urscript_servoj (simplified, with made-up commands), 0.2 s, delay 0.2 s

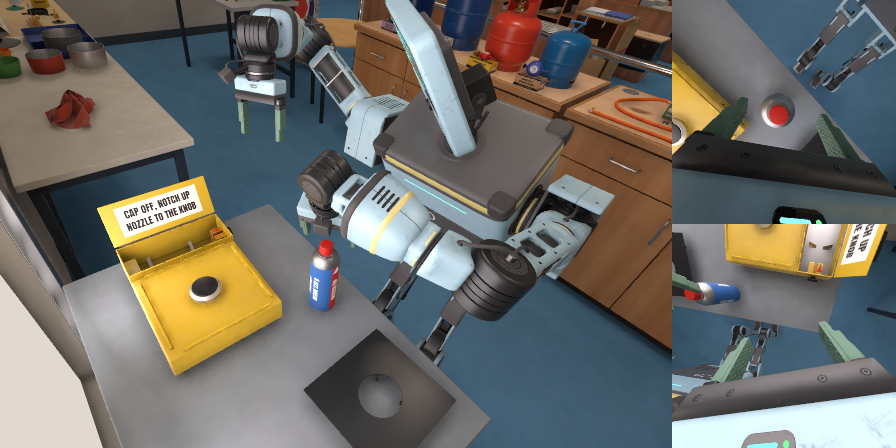R joints 37 120 22 112 133 -91 16, 374 -374 349, 13 16 -98, 26 -96 -12, 92. L joints 132 1 -81 81 -61 94 -69, 409 -97 232, -31 -17 -94, -46 89 -1, 96. Torso joints 362. Base. Camera 860 307 792, -57 -49 -66, -70 71 8
right: servoj([0.6436, 2.0863, 0.3801, 1.9525, 2.3201, -1.5944, 0.2808])
right: rq_move(42)
left: servoj([2.2995, 0.0224, -1.4087, 1.4088, -1.0626, 1.6356, -1.2009])
left: rq_move(32)
set_torso([0.362])
set_base([0.000, 0.000, 0.0000])

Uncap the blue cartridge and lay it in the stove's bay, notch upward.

right: servoj([0.6437, 2.0860, 0.3789, 1.9529, 2.3189, -1.5943, 0.2818])
left: servoj([2.2829, 0.0228, -1.4183, 1.4160, -1.0785, 1.6228, -1.2052])
